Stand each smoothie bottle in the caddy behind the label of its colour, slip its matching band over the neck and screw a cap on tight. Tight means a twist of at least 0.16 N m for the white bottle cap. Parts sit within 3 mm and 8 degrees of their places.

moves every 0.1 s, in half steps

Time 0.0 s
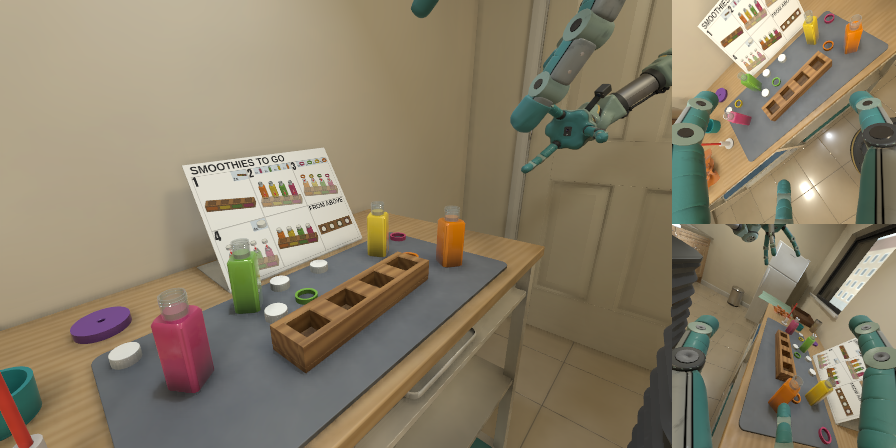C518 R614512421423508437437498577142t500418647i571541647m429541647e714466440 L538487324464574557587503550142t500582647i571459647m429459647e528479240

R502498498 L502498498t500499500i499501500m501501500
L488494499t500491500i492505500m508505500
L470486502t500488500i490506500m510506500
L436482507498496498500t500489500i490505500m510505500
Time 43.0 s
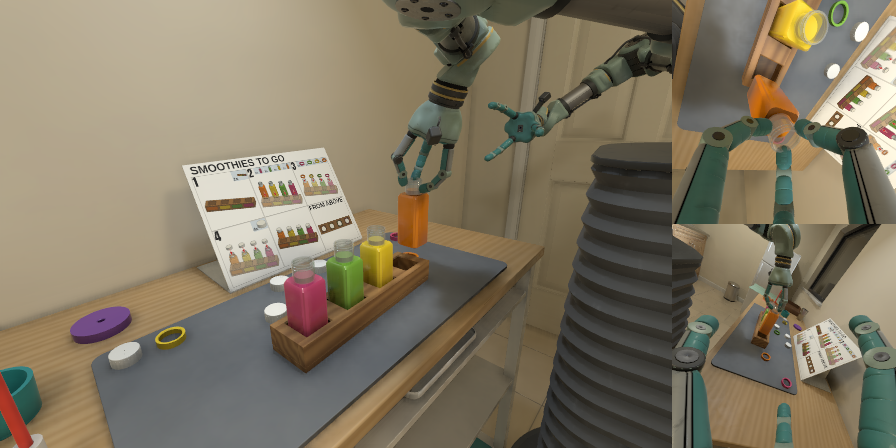C518 R616512473423508437436499577142t500418647i571541647m429541647e716466493 L538529404474593527405482473028t500522646i520489646m481489646e525466324

L469534476e497524482
L487534487500496500500e496522494
L498520496
hold
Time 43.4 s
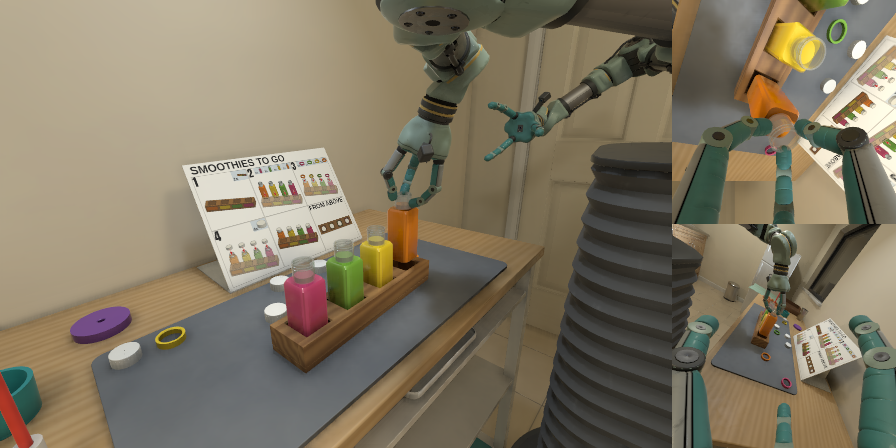C518 R616512473423508437437499577142t500418647i571541647m429541647e716466493 L533535402473593526407482469028t500522646i520489646m481489646e524470321

L502498498
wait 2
L500498498
L500500498500498502500
L500502498
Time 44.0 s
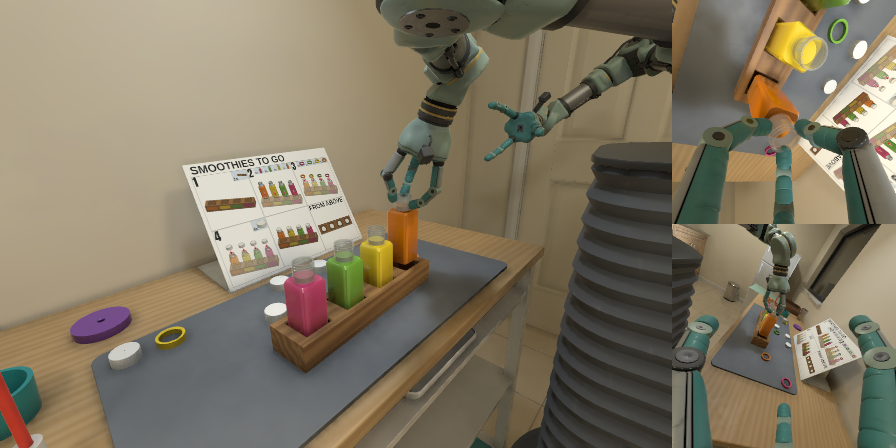C518 R616512473423508437436499577142t500418647i571541647m429541647e716466493 L533535402473593526407482469028t500522646i520489646m481489646e524470321

L502502498
L502504498498498500500
L502506498
L502510498
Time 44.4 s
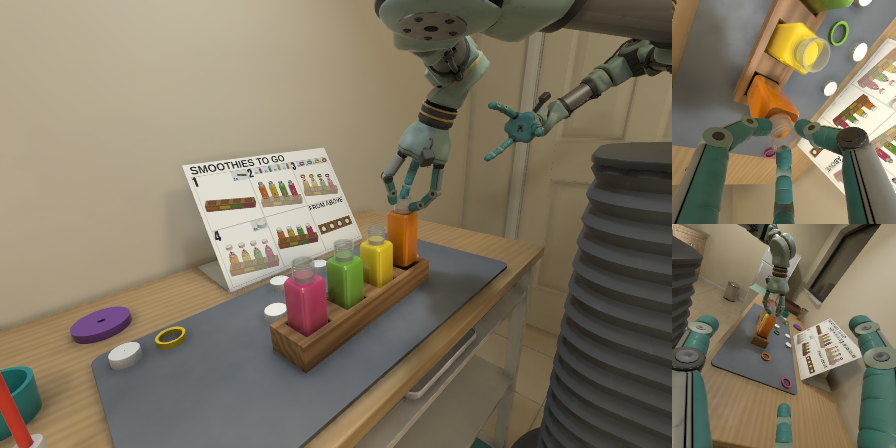C518 R616512473423508437436499577142t500418647i571541647m429541647e716466493 L533537402472593525407481468028t500522646i520489646m481489646e524470323

L502510498
L502510498
L500510498
L500510498
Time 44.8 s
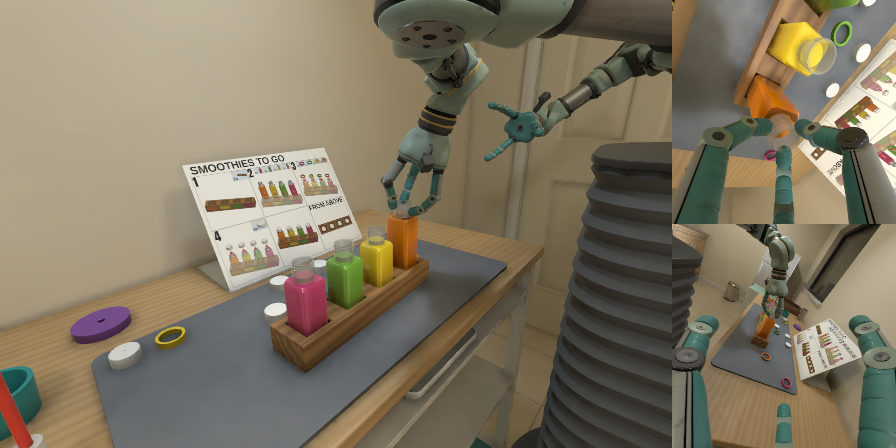C518 R616512473423508437436499577142t500418647i571541647m429541647e716466493 L533539402472593524407481468028t500522646i520489646m481489646e524472323

L500510498
L502510498
L502510496
L502510496
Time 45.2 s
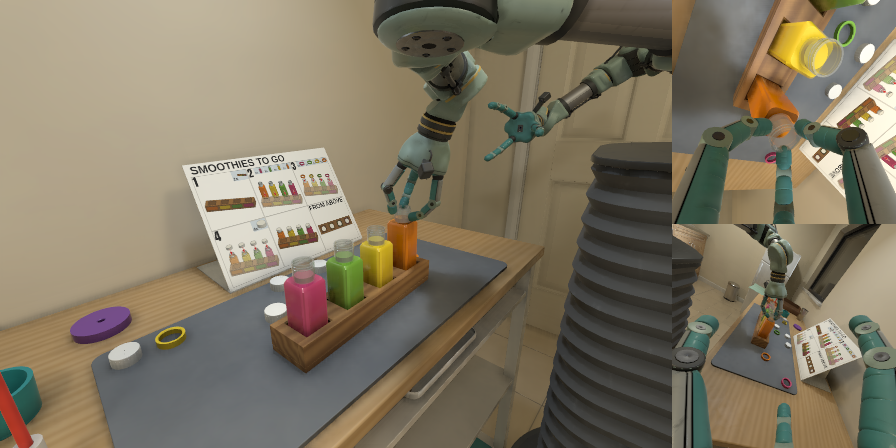C518 R616512473423508437436499577142t500418647i571541647m429541647e716466493 L533542402472593524407481468028t500522646i520489646m481489646e524473323

L502510496
L500510498
L500510498
L500508498
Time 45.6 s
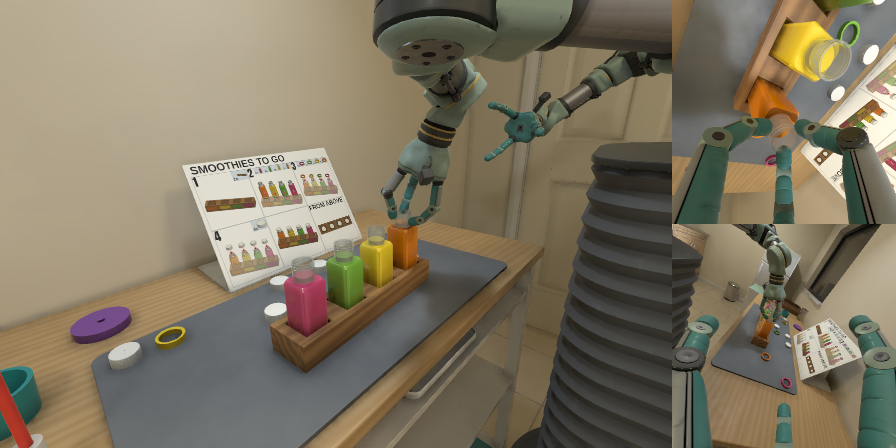C518 R616512473423508437436499577142t500418647i571541647m429541647e716466493 L533544402472593524407481468028t500522646i520489646m481489646e524475324

L502510498
L502508498
L502508498
Lm519513489
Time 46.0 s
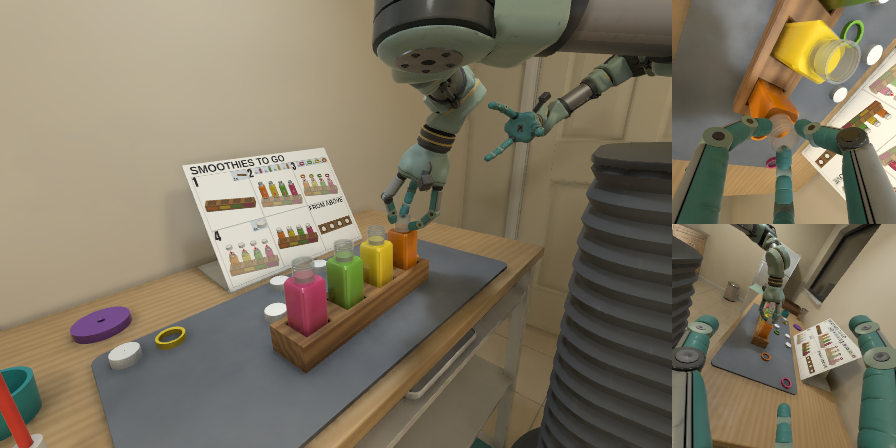C518 R616512473423508437437499577142t500418647i571541647m429541647e716466493 L533546402472593524407481468028t500522646i520489646m481489646e523476324

L500500496
hold
hold
L500498498t500491496i489506495m510507495
L500494498t500501500i500501500m501500500
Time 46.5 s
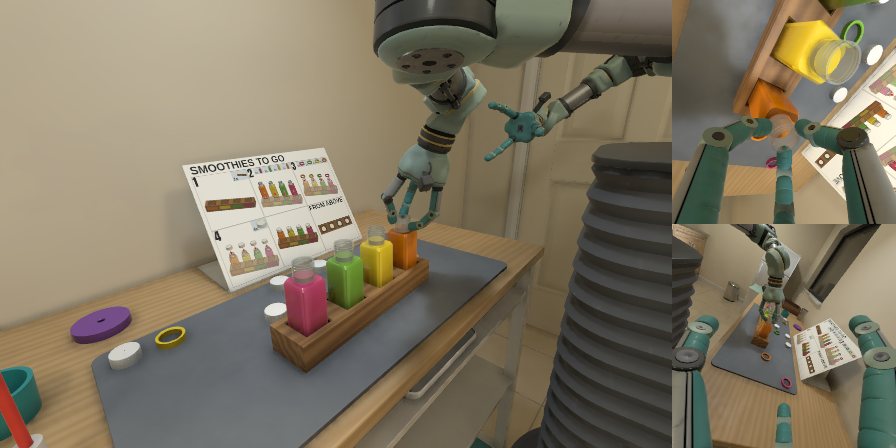C518 R616512473423508437437499577142t500418647i571541647m429541647e716466493 L533546402472593524407481468029t500522646i520489646m481489646e523476324

Lt500502500i501499500m499499500
Lt500502500i502499500m498499500
Lt500503500i503498500m497499500
Lt500508500i507496500m493496500
hold
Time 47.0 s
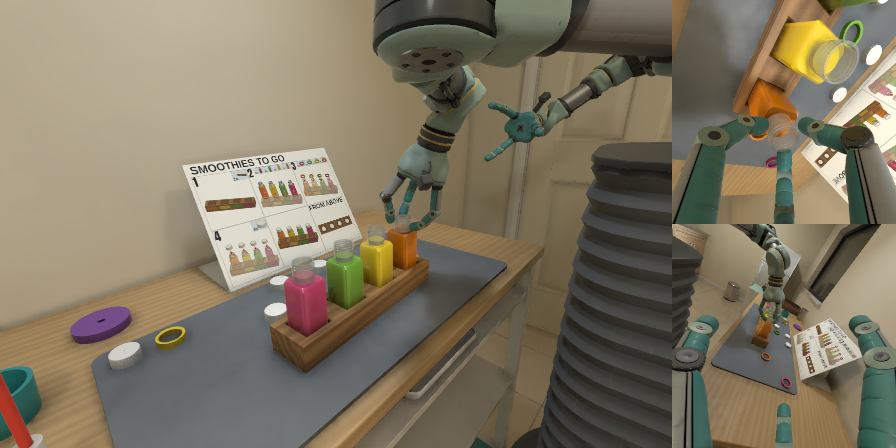C518 R616512473423508437436499577142t500418647i571541647m429541647e716466493 L533546402472593524407481468039t500527647i524486646m477487646e523476324

Li504498500
L502494498t500503500i502499500m497498500
L502474496t500507500i505497500m494496500
L502452500502500500500t500506500
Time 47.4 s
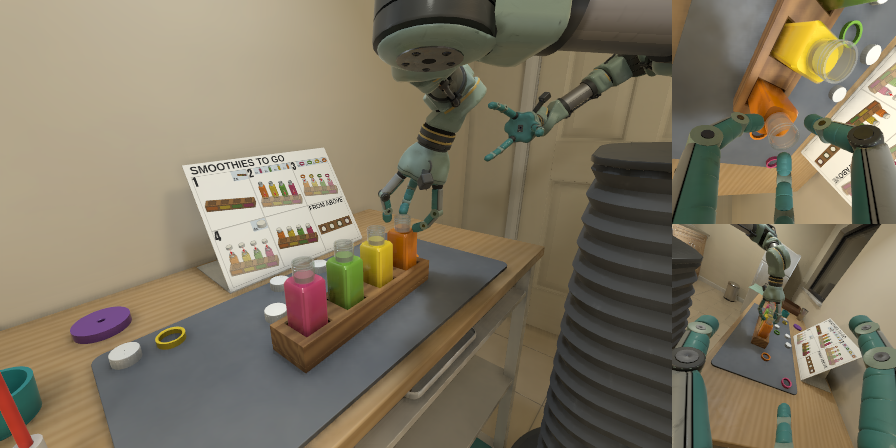C518 R616512473423508437436499577142t500418647i571541647m429541647e716466493 L533545402472593524407481468052t500534647i529483647m471483647e523476324

L505434520506504498500
L507432548510508497500e505466524
L512448583516514493500e502486544
L514466607523522491500e499508554
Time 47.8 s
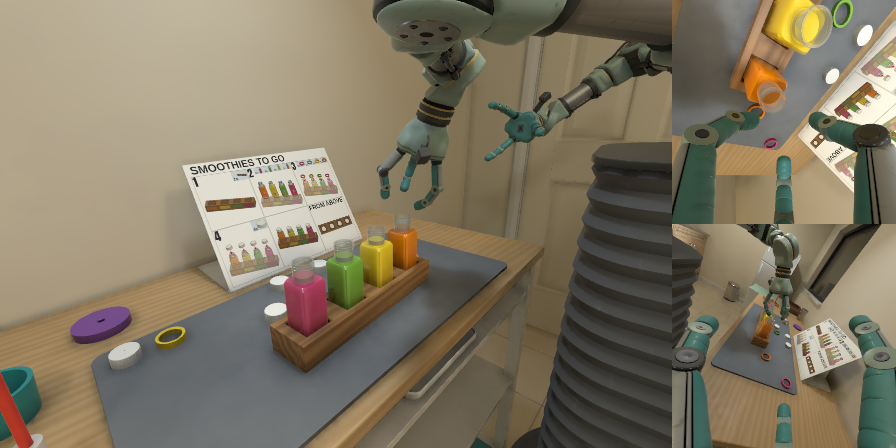C518 R616512473423508437437498577142t500418647i571541647m429541647e716466493 L534534409475592530406484470060t500538647i533481647m467481647e524470326

L517488623523528491500e497526564
L517498627518530495500
L519510627512530501500
L519520627508530502500
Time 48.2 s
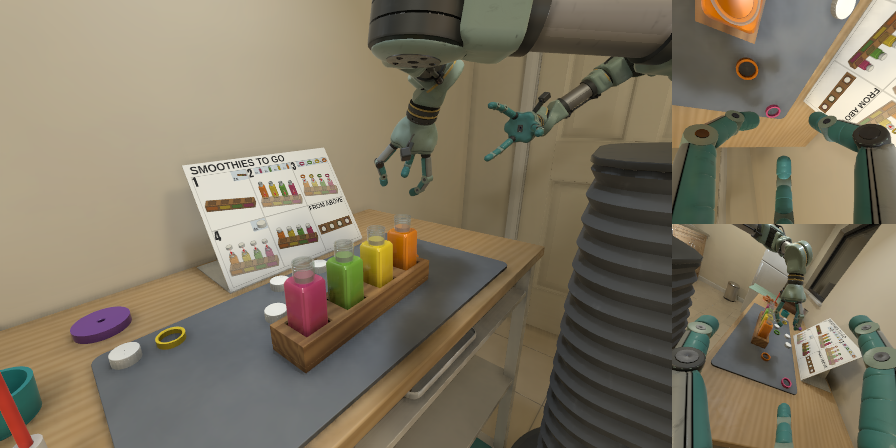C518 R616512473423508437437499577142t500418647i571541647m429541647e716466493 L538533432485589543401490486061t500538647i533481647m467481647e524474340

L519536623504528506500
L518550617500528506500
L515564603492526506500
L511574587480524503500
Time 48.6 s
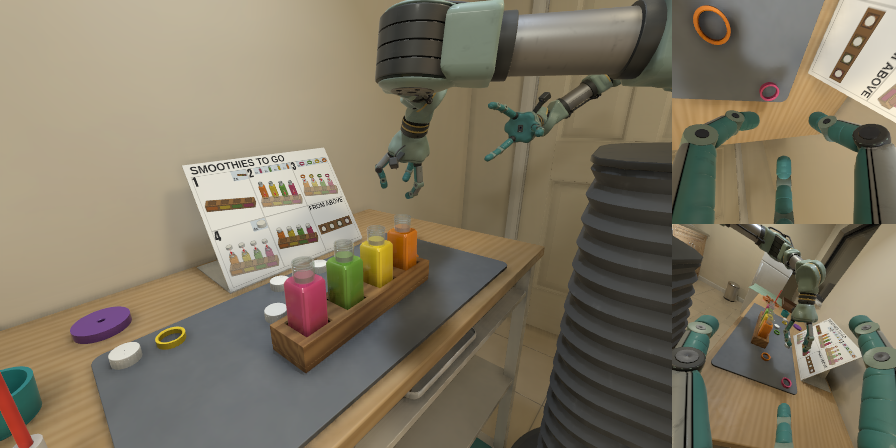C518 R616512473423508437437499577142t500418647i571541647m429541647e716466492 L541541454490589545401488503061t500538647i533481647m467481647e529480359

L509576565470520500500
L506572546462516500500
L502566532458512498500
L503570522456510496500
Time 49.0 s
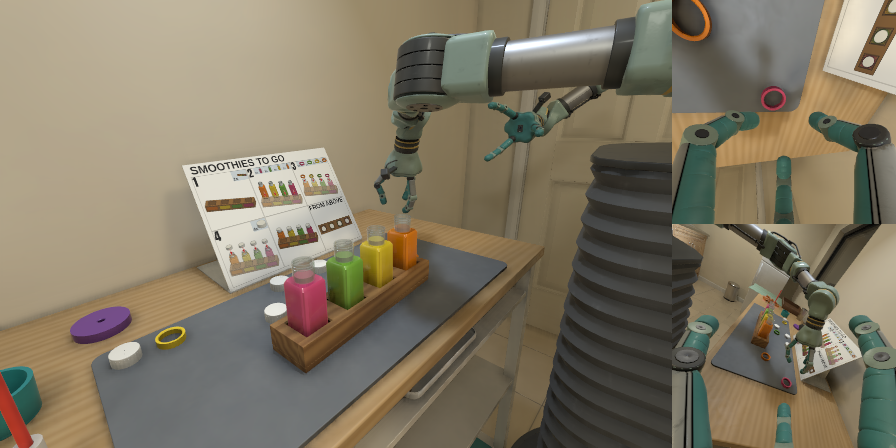C518 R616512473423508437437499577142t500418647i571541647m429541647e716466492 L542555464495597526402490516061t500538647i533481647m467481647e539484379

L505578516464508496500
L503584510474506497500
L502572504486502499500
L500552498
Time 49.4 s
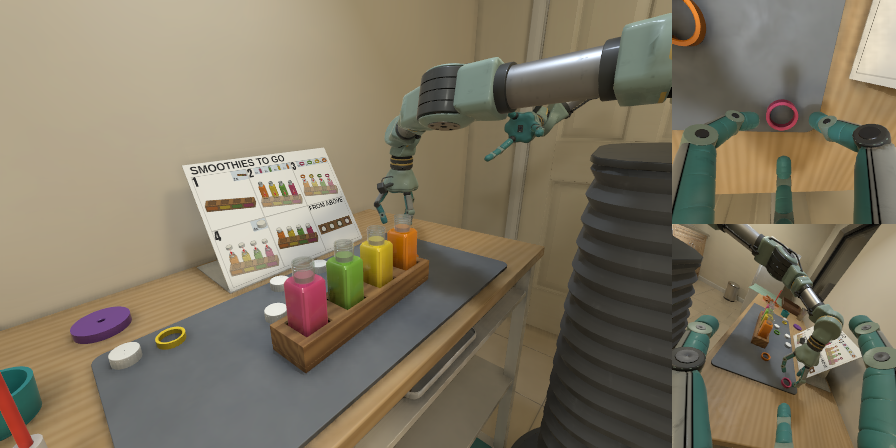C518 R616513473423508437437499577142t500418647i571541647m429541647e716466492 L543570466498600507402497522061t500538647i533481647m467481647e551493393

L500526496
hold
hold
hold
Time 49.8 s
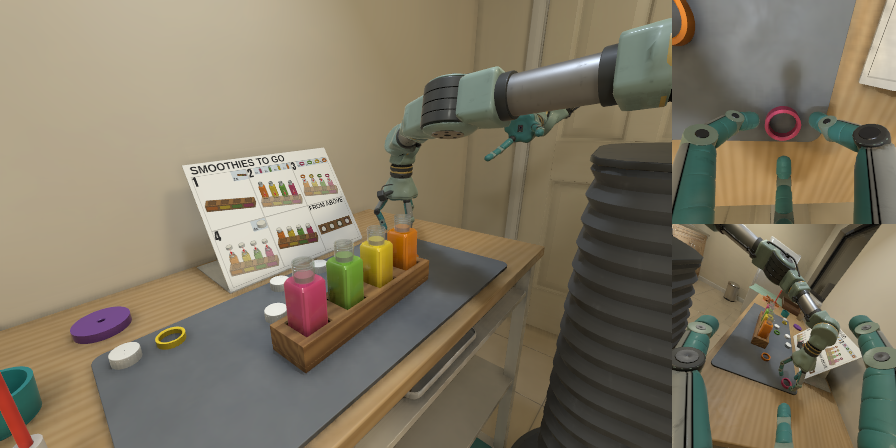C518 R616512473423508437436498577142t500418647i571541647m429541647e716466492 L543574466498600507402496521061t500538647i533481647m467481647e552495394

hold
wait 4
L500500494498500500500
L500506494
L500514494
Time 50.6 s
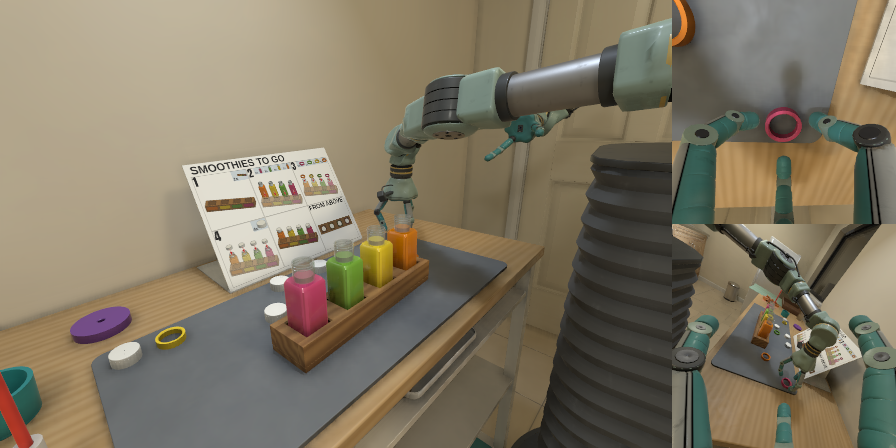C518 R616512473423508437436499577142t500418647i571541647m429541647e716466492 L543574466497600506402496521061t500538647i533481647m467481647e552496394

L500518494t500497500i497501500m503502500
L500518496t500496499i495502499m504503499
L500512496t500497500i497501500m503502500
L500506496t500490500i492505500m508505500
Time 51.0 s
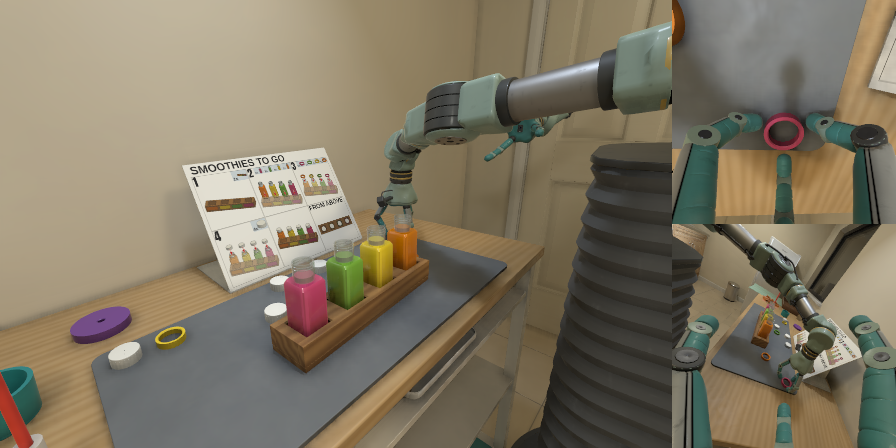C518 R616512473423508437437499577142t500418647i571541647m429541647e716466492 L543578466498600506402496521054t500535646i530482646m470483646e553498395

L500504496t500489500i491506500m510505500
Lt500497500i499501500m502501500
Lt500497499i495503498m506503498
Lt500493497i489506496m511507496
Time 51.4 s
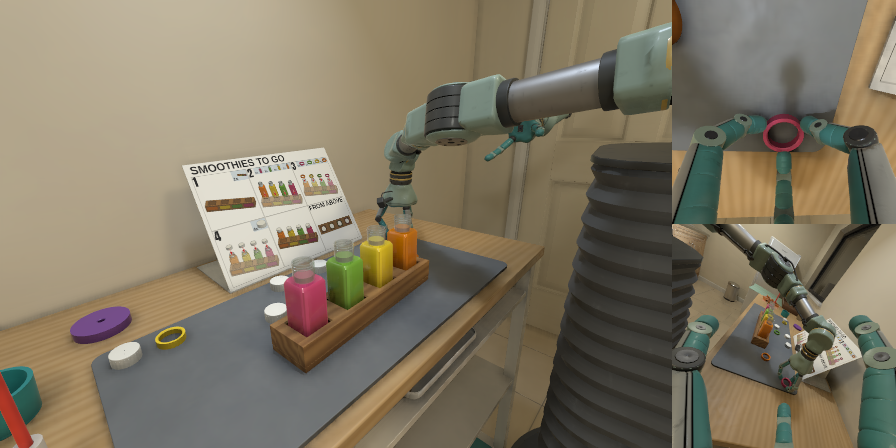C518 R616512473423508437437498577142t500418647i571541647m429541647e716466492 L543578466497600506402496521041t500528646i525485646m475486646e553499395

Lt500490496i486508494m514508494
hold
L502494496i487507495
L502474494t500491497m512507495
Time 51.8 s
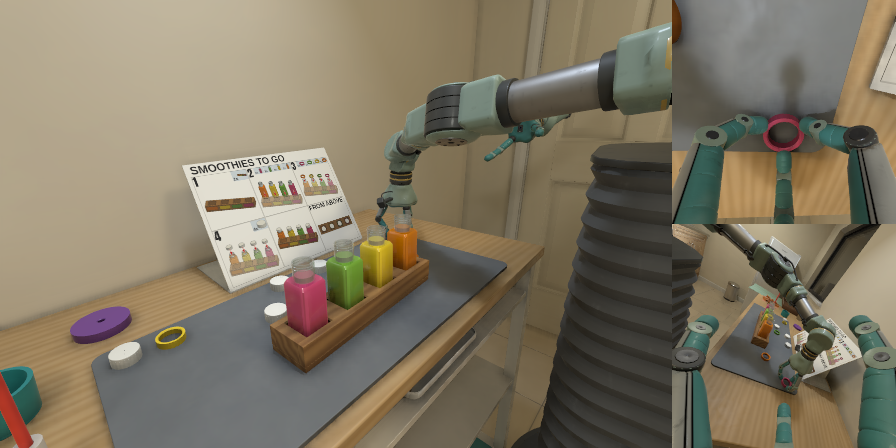C518 R616512473423508437436499577142t500418647i571541647m429541647e716466492 L543578466497600506402496521039t500527646i524486646m476486646e553499395

L502448494502500500500
L497412488510500503500
L493388480518498503500
L488378467528498505500
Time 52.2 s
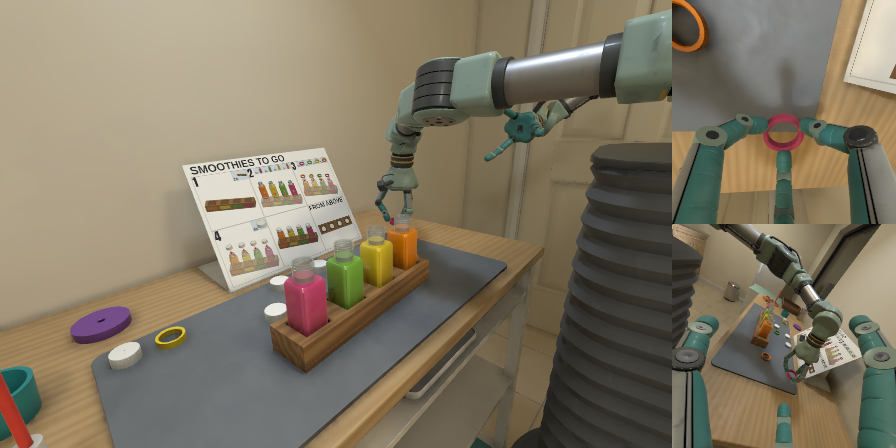C518 R616512473423508437436499577142t500418647i571541647m429541647e716466492 L542563464496599512402493520039t500527646i524486646m476486646e547490389

L484380455536496506500
L477392439542494506500
L472402426544492506500
L463416412538492508500
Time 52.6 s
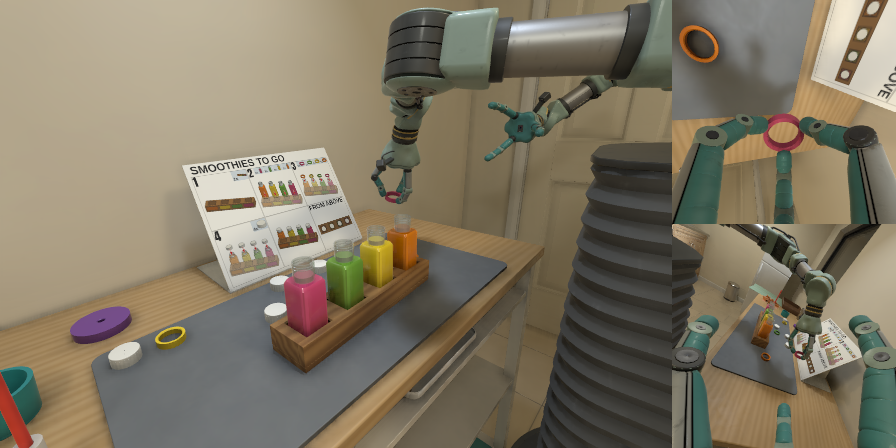C518 R616512473423508437436498577142t500418647i571541647m429541647e716466492 L537544455490593536402484514039t500527646i524486646m476486646e532479367

L457426400528492509500
L452440391516490509500
L450454387506488506500e478472383
L446468383500488506500
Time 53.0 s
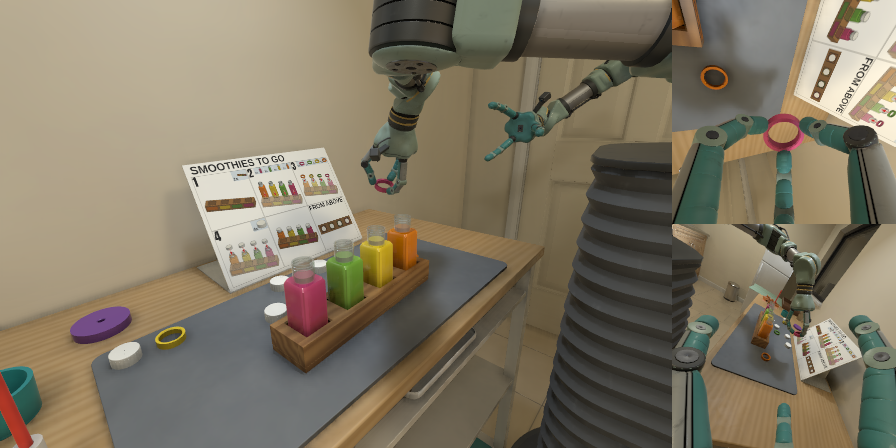C518 R616512473423508437436499577142t500418647i571541647m429541647e716466492 L528534436483588545403478506039t500527646i524486646m476486646e525474344

L444476381496488506500
L444484379496488506500
L444490379494488506500
L444496379494488506500
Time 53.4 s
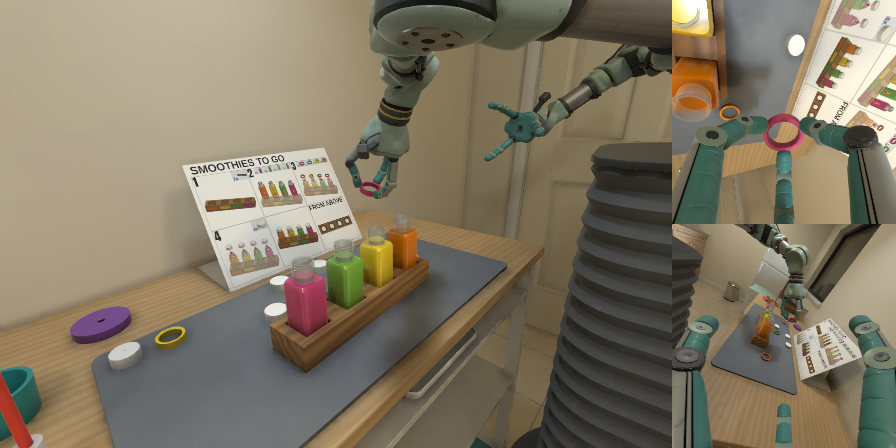C518 R616512473423508437436499577142t500418647i571541647m429541647e716466493 L519532418477588541403475500039t500527646i524486646m476486646e524472323

L442498381494488506500e513498403
L442498381492486504500
L444498381486486501500m511508495
L442496381478488493500
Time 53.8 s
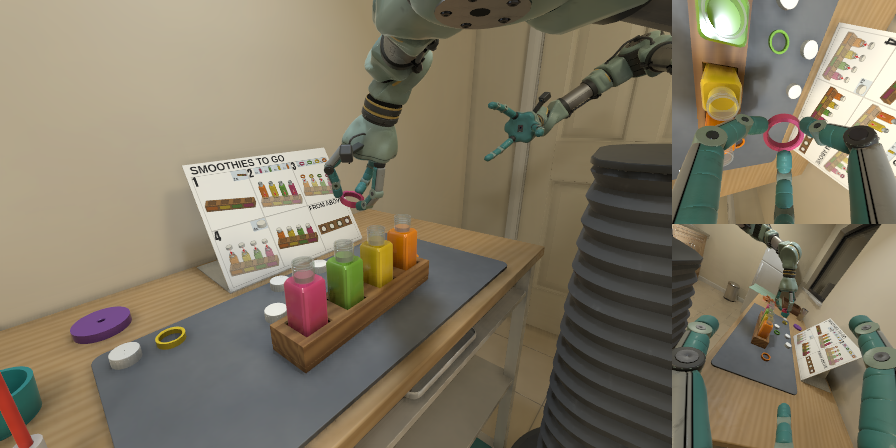C518 R616512473423508437436498577142t500418647i571541647m429541647e716466492 L507532394472590533404472493039t500527646i524486646m476487646e527472306

L442496383473488485500
L442496387469490476500
L444498391467492472500
L444498391471494472500
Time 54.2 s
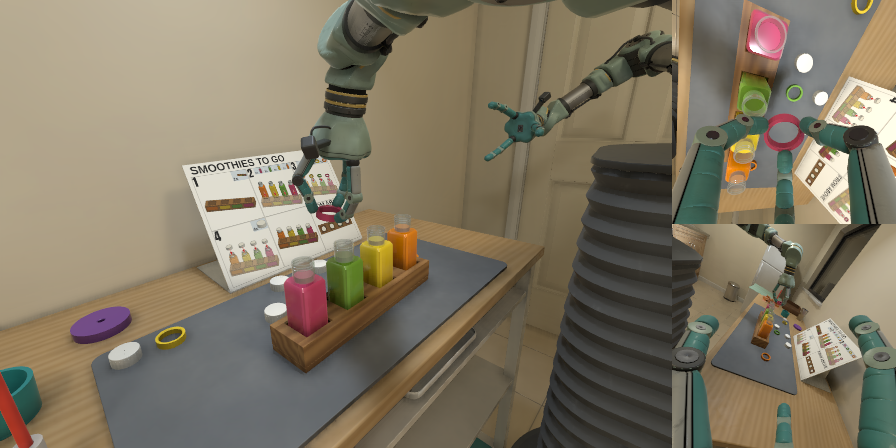C518 R616512473423508437437498577142t500418647i571541647m429541647e716466492 L498532376481597517402483492039t500528646i524486646m476487646e529471298

L444502389475496473500e504488492
L450514395483496479500
L459526412491498487500
L475536445
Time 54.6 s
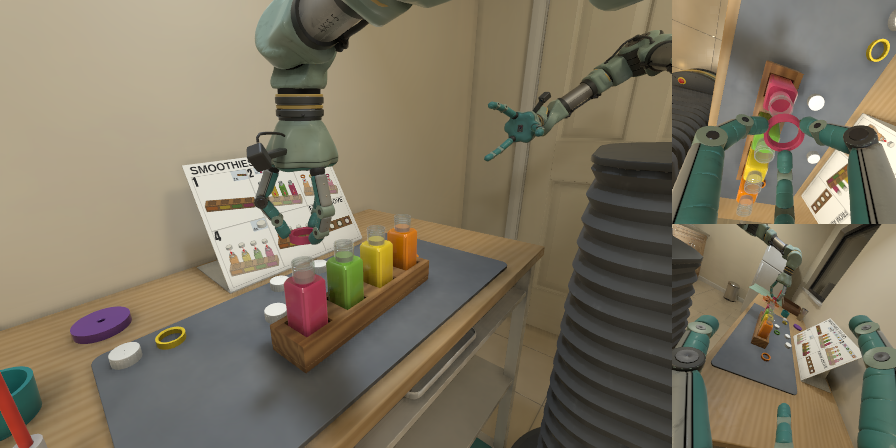C518 R616512473423508437436499577142t500418647i571541647m429541647e716466493 L489534358495600506401496491039t500528646i524486646m476487646e530471295

L490534471
L498520494498500500500
hold
L502500500
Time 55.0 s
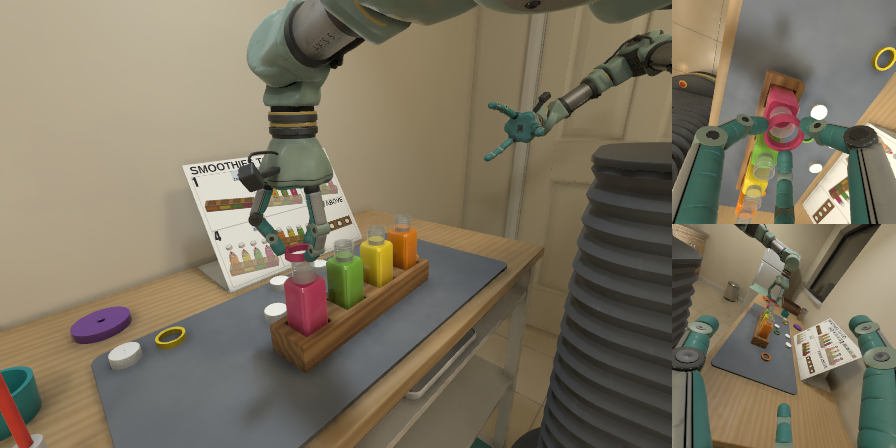C518 R616512473423508437437499577142t500418647i571541647m429541647e716466493 L487539354496600505401496490039t500528646i524486646m476487646e530473294

hold
L502498498
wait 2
L502496502
hold
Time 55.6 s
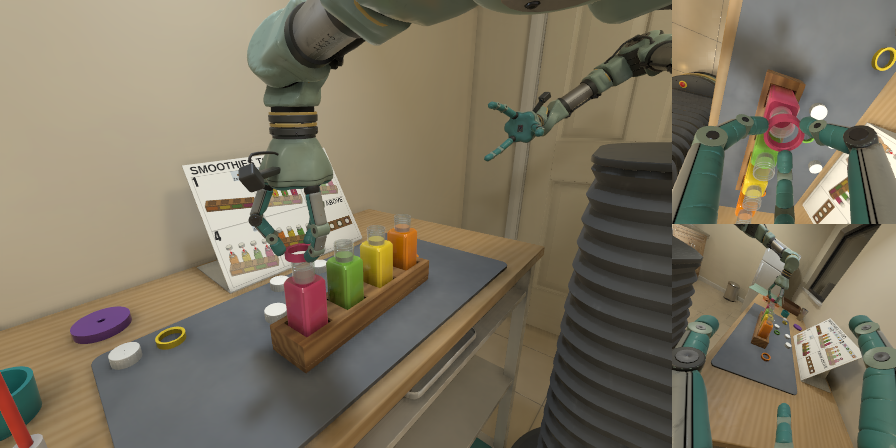C518 R616512473423508437436498577142t500418647i571541647m429541647e716466493 L487540354496600505401496490039t500528646i524486646m476487646e530473294

hold
Li488507496m512506496
hold
hold
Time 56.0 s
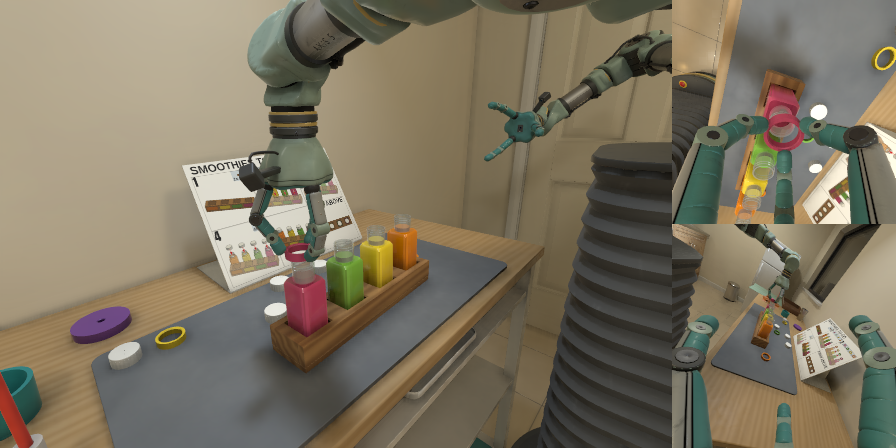C518 R616512473423508437436499577142t500418647i571541647m429541647e716466493 L487539355496600505401496490039t500528646i524487646m476487646e530473294

L504500498502500502500
L506504498502500504500
L506506498
L504508498
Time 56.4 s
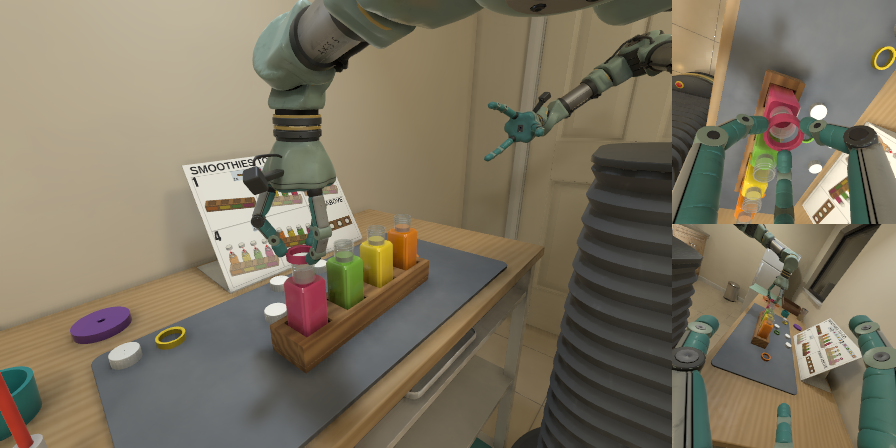C518 R616512473423508437436498577142t500418647i571541647m429541647e716466493 L488540355494600505401495490039t500528646i524487646m476487646e530473293

L504510498
L502512498
L502512498
L502510498
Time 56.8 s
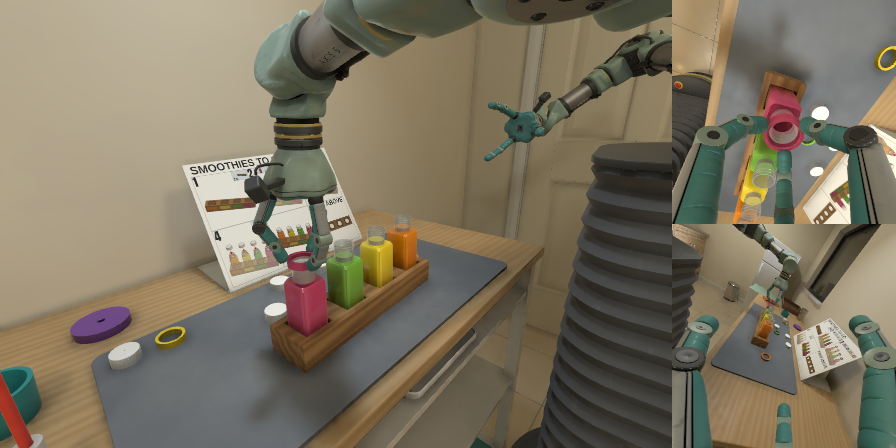C518 R616512473423508437437499577142t500418647i571541647m429541647e716466493 L488543354494600505401495490039t500528646i524487646m476487646e530474293

L502510498
L502510498
L502510498
L502510498
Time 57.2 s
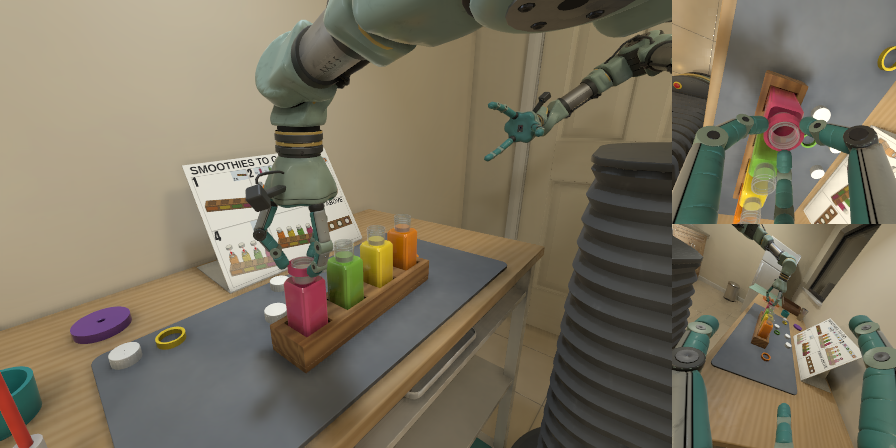C518 R616512473423508437436498577142t500418647i571541647m429541647e716466493 L488545354494600505401495490039t500528646i524487646m476487646e530475293

L502510498
L502510500
L502510500
L502510500i487507495m512508495
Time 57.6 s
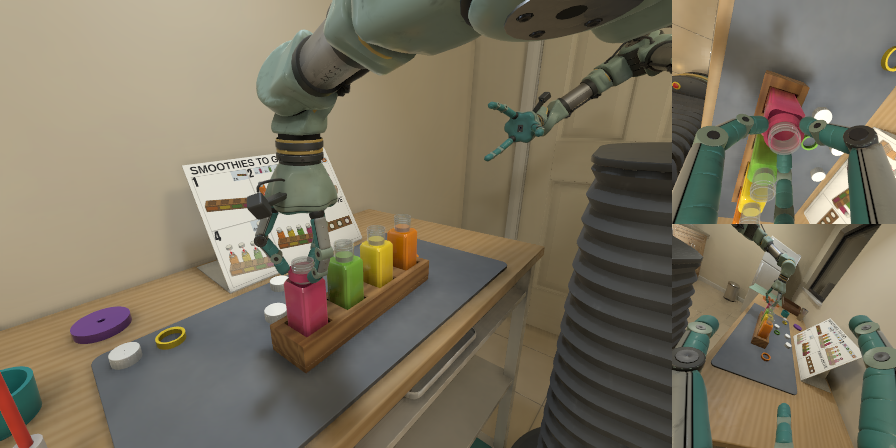C518 R616512473423508437436498577142t500418647i571541647m429541647e716466493 L488547354494600505401495490039t500528646i524487646m476487646e530476293

L502510498
L502506498
L502504498
hold
hold
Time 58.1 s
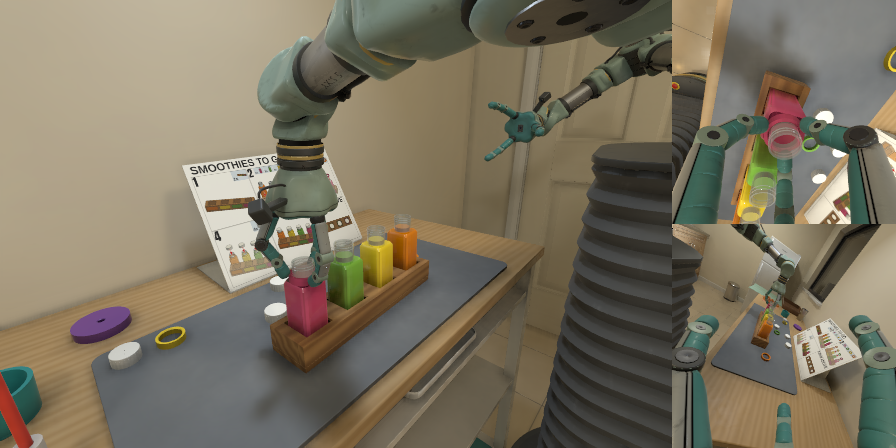C518 R616512473423508437437498577142t500418647i571541647m429541647e716466493 L488549354494600505401495490039t500528646i524487646m476487646e530477293

hold
L502498498t500495499i494503498m506504498
L502494498t500500499i499500500m501500500
Lt500501500i501499500m499499500
Lt500502500i502499500m498499500
Lt500503500i503498500m497498500
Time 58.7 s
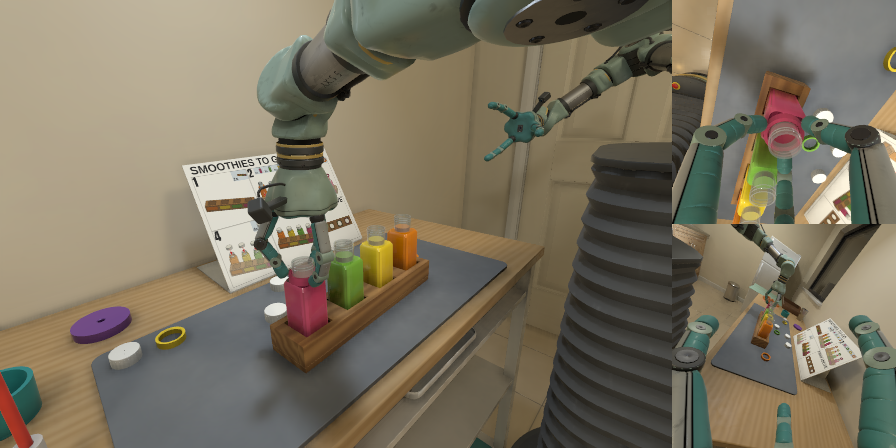C518 R616512473423508437436499577142t500418647i571541647m429541647e716466493 L488549354494600505401495490044t500530646i526485646m474486646e530477293

Lt500508500i507496500m493496500
Li507496500m493496500
hold
Lt500502500m498498500
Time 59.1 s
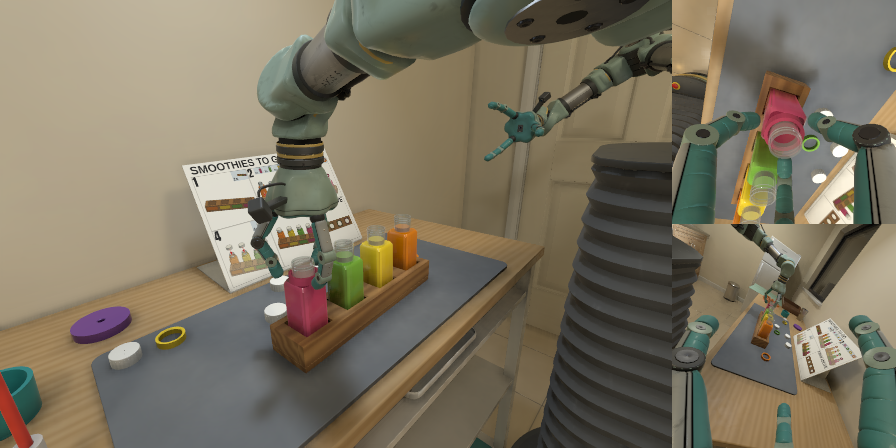C518 R616512473423508437436498577142t500418647i571541647m429541647e716466493 L488548354494600505401495490059t500537646i533482646m467482646e530477293

L502492500i501499500
L502472500500500502500
L506450502
L515432515504504506500
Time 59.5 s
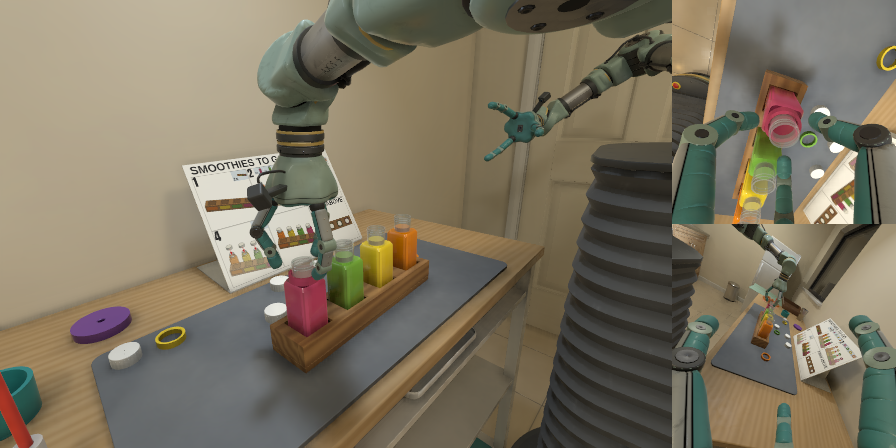C518 R616512473423508437436499577142t500418647i571541647m429541647e716466493 L488545355494600505401494490060t500538646i533481646m467481646e530475293

L530430534505510512500
L551448563513522525500
L570470586518532535500e504490494
L581488600522546541500
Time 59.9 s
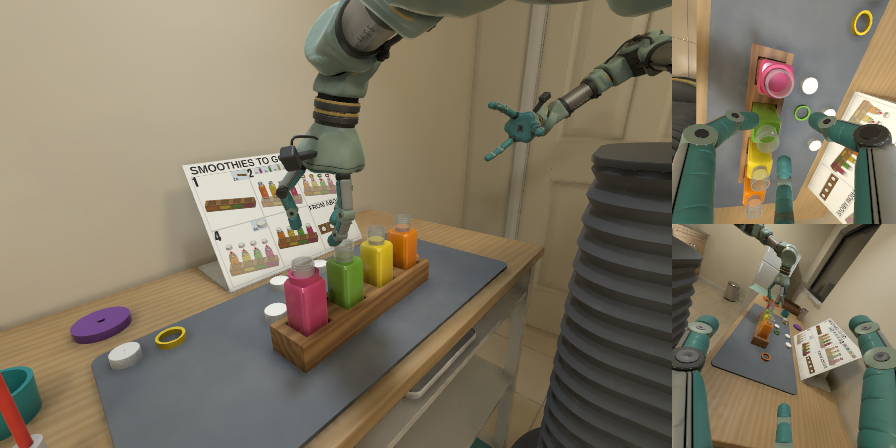C518 R616512473423508437436498577142t500418647i571541647m429541647e716466493 L496535366479597515402478503060t500538646i533481646m467481646e531473291

L585494605520558543500
L584498607514566537500
L584498607504570528500
L580498606497572520500
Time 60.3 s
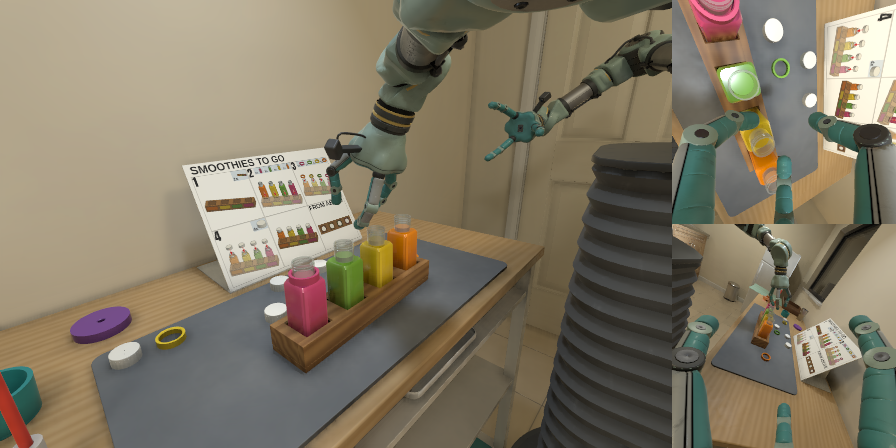C518 R616512473423508437436498577142t500418647i571541647m429541647e716466493 L511535386469589532418457538060t500538646i533481646m467481646e530473295

L580498606491572518500e475474593
L580500606489572515500e478470605
L580498606489570515500
L578498606491570516500
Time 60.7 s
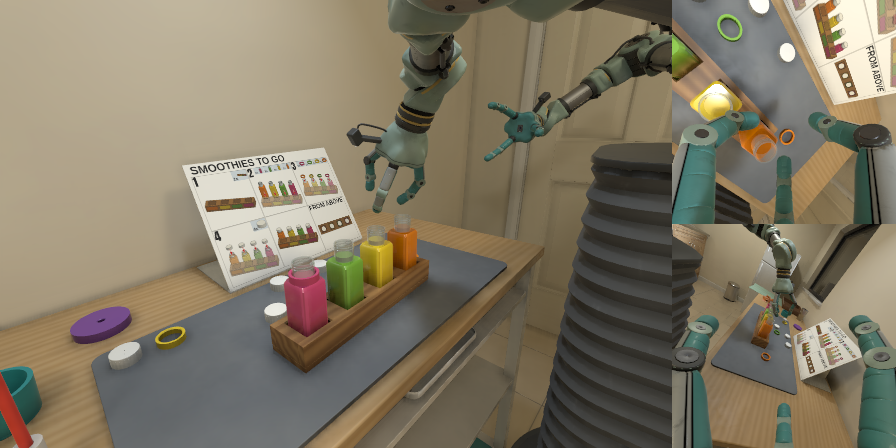C518 R616512473423508437436499577142t500418647i571541647m429541647e716466493 L524535403475589538442454568060t500538646i533481646m467481646e526468313

L578504606489570515500
L575520602481572511500
L569542596472570506500e508488647
L554572577458566500500
